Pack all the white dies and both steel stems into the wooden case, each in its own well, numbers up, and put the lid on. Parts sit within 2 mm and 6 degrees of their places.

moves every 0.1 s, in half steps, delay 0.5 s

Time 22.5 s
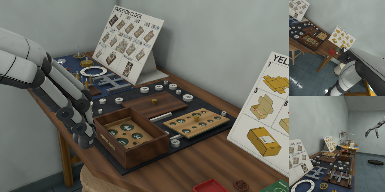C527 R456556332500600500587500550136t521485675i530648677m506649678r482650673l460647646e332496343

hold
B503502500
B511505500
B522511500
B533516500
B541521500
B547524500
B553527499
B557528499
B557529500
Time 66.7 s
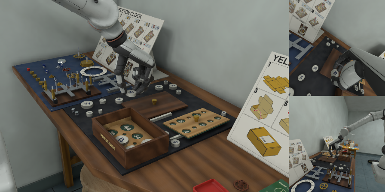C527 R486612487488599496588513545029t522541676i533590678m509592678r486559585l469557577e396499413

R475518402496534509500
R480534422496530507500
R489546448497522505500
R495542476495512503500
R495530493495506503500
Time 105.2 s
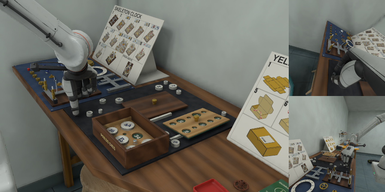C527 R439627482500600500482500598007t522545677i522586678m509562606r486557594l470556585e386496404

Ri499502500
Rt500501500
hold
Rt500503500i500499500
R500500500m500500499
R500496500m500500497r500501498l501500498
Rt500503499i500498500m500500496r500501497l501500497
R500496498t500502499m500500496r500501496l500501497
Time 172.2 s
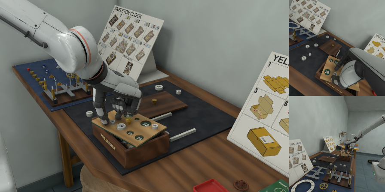C527 R475611441488598514577500564009t522544677i522589678m509561603r486558590l470555583e372496399

R474506590500474500500
R473512594502472500500
R473514594502472500500
R472520590504474501500
R475528587504474499500
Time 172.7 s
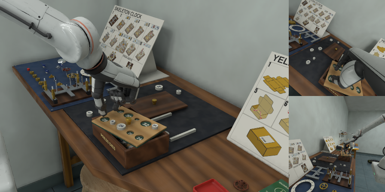C527 R472608451487598513571500570010t522544677i522589678m509562606r486557594l469555585e371496398

R478534571504478499500
R486538546504486501500
R493532523504494501500t500503499i500497499m500500499
R498524508t500505499i500495499m500500496r500500496l501501497
R498512500t500502500i500498500m500500499r499500500l501500500
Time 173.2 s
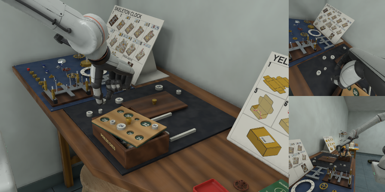C527 R466612474485598508553501585010t522544677i522589678m509562606r486557594l469555585e382496401

R498504498t500503499i501498499m500500498r500500498l501500498
Rt499498501i500502501m499500503r500500502l500500502
Rl500500501
hold
Rt500499500
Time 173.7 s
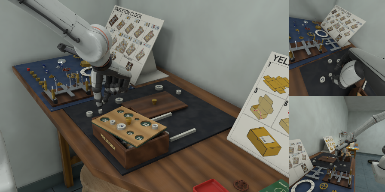C527 R462621485483598507542501591005t522548676i522585677m509562603r486557592l470556583e392497407

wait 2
R489516504
R480534508
R483536504
R494522501t500503500i501497500
R498512500t500504499i501495499m500500499r500500499l500500499
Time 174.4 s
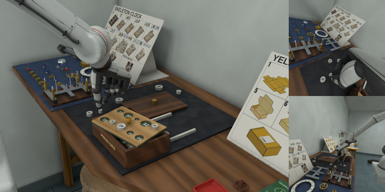C527 R462621485484598508543500590007t521546677i523587679m508562606r486557593l470555585e392497407

R500508500t500502500i500497500m499500500r500500501l501500500
Rt500501500m499500500
Rm500500501r500500501
R498500498
Rt500504500i501494500m501500500
